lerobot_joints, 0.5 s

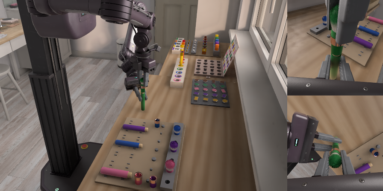R joints 92 17 -112 105 -69 -4 118, 385 -27 150, 0 1 -100, 86 -51 -1, 23. L joints 51 40 -122 102 33 -13 -129, 385 -28 70, 51 -75 -42, -83 -56 0, 17. Torso joints 796. Base. Camera 626 -1067 692, -19 85 -50, 98 22 0
{"right_j1.pos": 91.6, "right_j2.pos": 17.0, "right_j3.pos": -111.7, "right_j4.pos": 105.5, "right_j5.pos": -68.8, "right_j6.pos": -3.9, "right_j7.pos": 118.2, "right_grip.pos": 21, "left_j1.pos": 50.5, "left_j2.pos": 39.5, "left_j3.pos": -122.4, "left_j4.pos": 102.5, "left_j5.pos": 33.2, "left_j6.pos": -12.5, "left_j7.pos": -128.7, "left_grip.pos": 15, "t1.pos": 796.1, "forward.pos": 0.0, "left.pos": 0.0, "turn_left.pos": 0.0}

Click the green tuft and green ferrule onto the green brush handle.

{"right_j1.pos": 90.8, "right_j2.pos": 17.0, "right_j3.pos": -112.3, "right_j4.pos": 104.9, "right_j5.pos": -68.2, "right_j6.pos": -4.7, "right_j7.pos": 117.7, "right_grip.pos": 0, "left_j1.pos": 50.5, "left_j2.pos": 39.5, "left_j3.pos": -122.4, "left_j4.pos": 102.5, "left_j5.pos": 33.3, "left_j6.pos": -12.5, "left_j7.pos": -128.7, "left_grip.pos": 0, "t1.pos": 796.0, "forward.pos": -0.1, "left.pos": 0.0, "turn_left.pos": 0.0}
